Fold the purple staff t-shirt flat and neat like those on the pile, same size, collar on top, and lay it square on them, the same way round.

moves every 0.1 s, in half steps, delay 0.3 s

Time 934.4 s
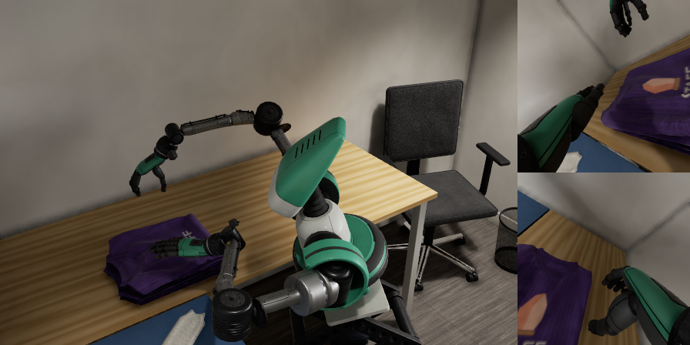C530 R398741636500600500403500476070t515504625i521589625m504589625r487590622l473589609e501693672 L431767568460591509588541477030t556397574i527356597m504346602r482355597l460377585e478727472

L493482465501518497500
L494486471501514497500
L495492484501508497500
hold
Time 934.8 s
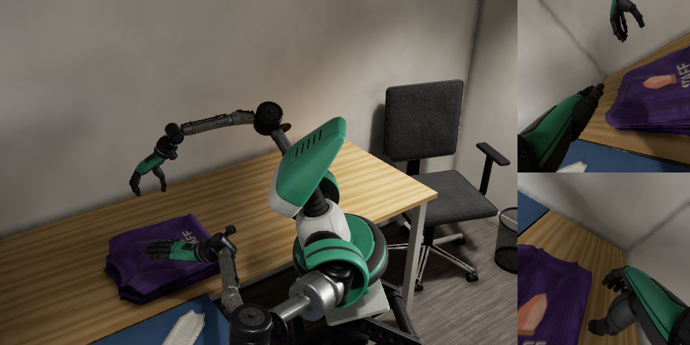C530 R398741636500600500403500476070t515504625i521589625m504589625r487590622l473589609e501693672 L429762560464592515584539461030t556397574i527356597m504346602r482355597l460377585e489727459

hold
hold
hold
hold
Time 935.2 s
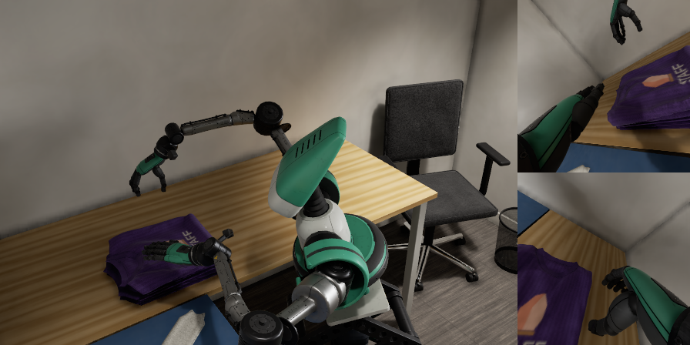C530 R398741636500600500403500476070t515504625i521589625m504589625r487590622l473589609e501693672 L429760556467593518581538456030t556397574i527356597m504346602r482355597l460377585e493727455

Rt502501500i500501500
Rt522513501i501512498m500506501r500502500
Rt548537491i503528492m500522501r499512499l498507498
Rt554561474i505544480m500542494r498529495l494516493
Rt530574457i505541474m500554478r496544483l490526484
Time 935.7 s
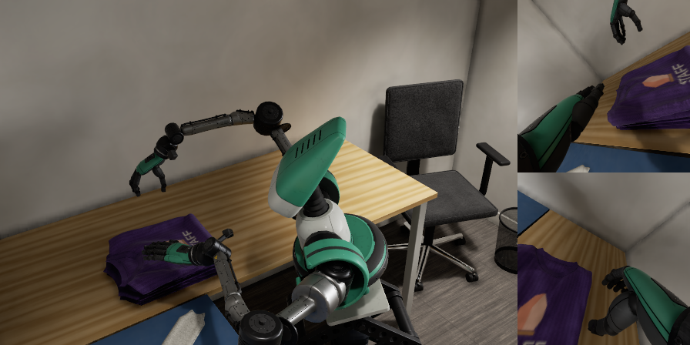C530 R398741636500600500403500476070t516505625i521590625m504590625r487590622l473589609e501693672 L429760556467593518581538456030t556397574i527356597m504346602r482355597l460377585e493727455

Rt496566457i503524482m500534482r496539479l489527479
Rt484540473i501509491m500515488r498519487
Rt485517489i501503496m500506493r499510491
Rt491506498m500506493r499505495
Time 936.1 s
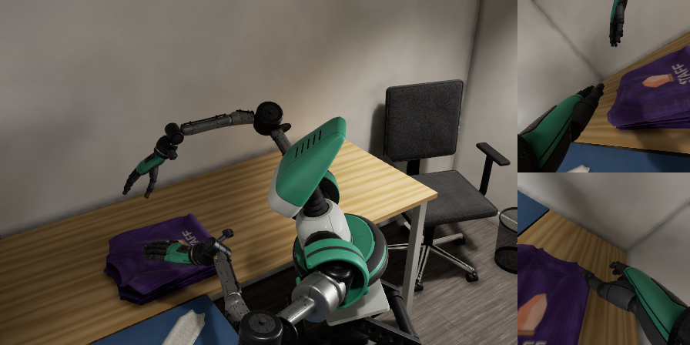C530 R398741636500600500403500476050t575575593i526638603m504642614r484628612l466609600e501693672 L429760556467593518581538456030t556397574i527356597m504346602r482355597l460377585e493727455

R504500502501500502500
R512502504500500504500 L498500504500498500500
R521504508499502505500 L493502509500496500500
R530510508497502507500 L490506511500494500500
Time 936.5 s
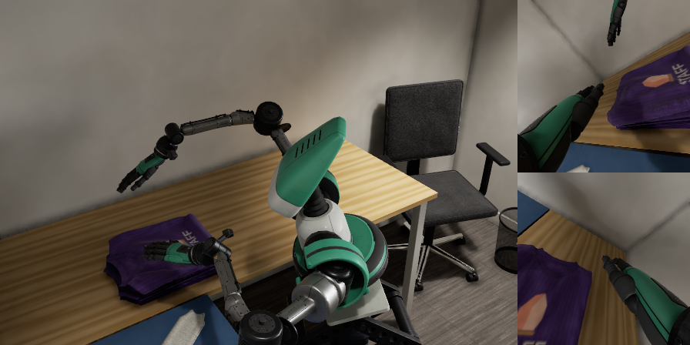C530 R398741636500600500403500476029t558603574i527643597m504652603r482644599l461620589e501693672 L429760556467593518581538456030t556397574i527356597m504346602r482355597l460377585e493727455

R534516510496500509500 L490508511500494500500
R537522511497500511500 L488510512500494500500
R540526513497500511500 L487512513500494500500
R545530513497502511500 L488516514500492500500
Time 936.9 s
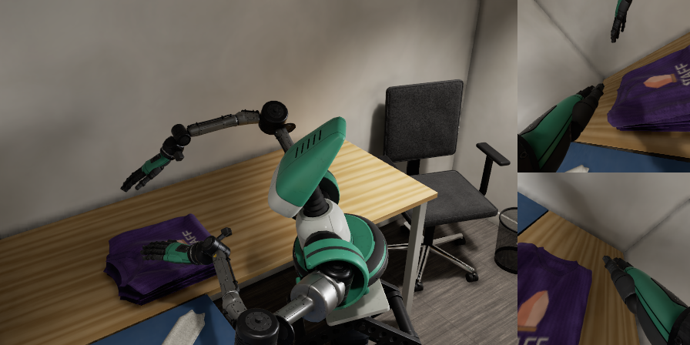C530 R403742637496600499403496477029t556604575i527643596m504653601r482645598l461620589e506694675 L427761557467593517583537458030t556397574i527356597m504346602r482355597l460377585e491727457

R547536512497502511500 L485518514500492500500e480500521
R548542513497500511500 L486520515500492500500
R549546515498500513500 L483522515500492500500
R549552512497500514500e559562532 L483526515500492500500
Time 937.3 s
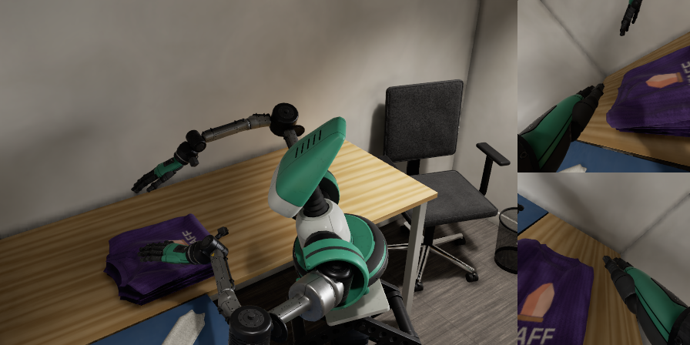C530 R411748640487599497403487478029t556604575i527643596m504653601r482645598l461620589e515700683 L424764560466593515585537462030t556397574i527356597m504346602r482355597l460377585e487728461

R548554511497500514500e563520511 L484526516499492503500
R548556513497502511500 L485528514499492503500
R550558517497502511500 L485530514500492500500
R550562517497502511500 L485530514500492500500
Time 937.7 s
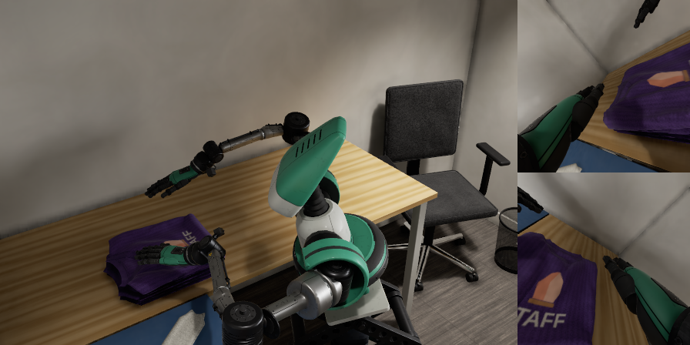C530 R420758642477597495405477478029t556604575i527643596m504653601r482645598l461620589e527712691 L421769563465593513587537467030t556397574i527356597m504346602r482355597l460377585e483729465

R549562515497502511500 L486530515500492500500e482510525
R545562513496502509500 L486528515501492502500e484508524
R542560512496500509500 L488528514500494500500
R538556510498500508500 L488528512500494500500
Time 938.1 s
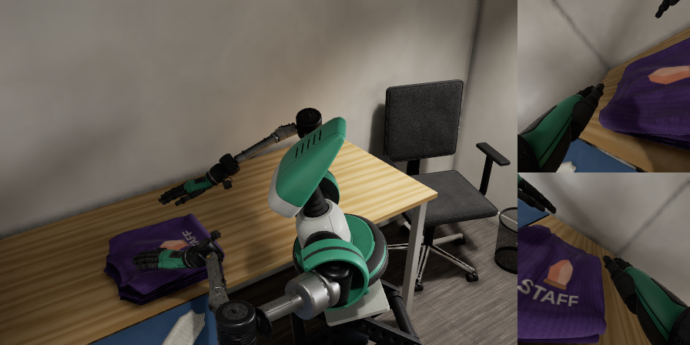C530 R429769645469595494407468480029t556604575i527643596m504653601r482645598l461620589e539708689 L418775566464593511588537472030t556397574i527356597m504346602r482355597l460377585e479732470

R534552510500500507500 L489524509500494500500
R530546508500500507500 L491522508500494500500
R525540506499500505500 L492520507
R515528502 L496516505
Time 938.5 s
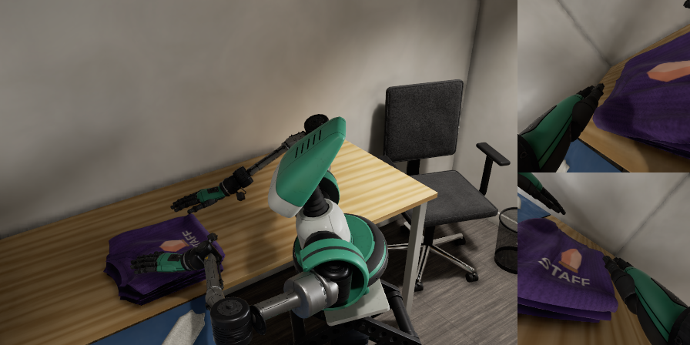C530 R437780647462592492410461481029t556604575i527643596m504653601r482645598l461620589e548715690 L415781568464593510590537476030t556397574i527356597m504346602r482355597l460377585e476735475

R505520501 L499514503
R500518500 L500516500
R500520500 L500518500
R500520500 L500520500
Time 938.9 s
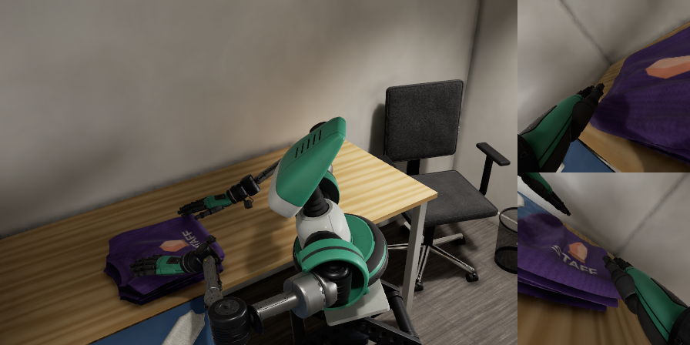C530 R441787648459591491411458481029t556604575i527643596m504653601r482645598l461620589e553723691 L414785570464593509590537478030t556397574i527356597m504346602r482355597l460377585e475737477

R500522500 L502522499
R500522500 L502522499
R500524500 L502524499e499506503
R500522500 L500522500
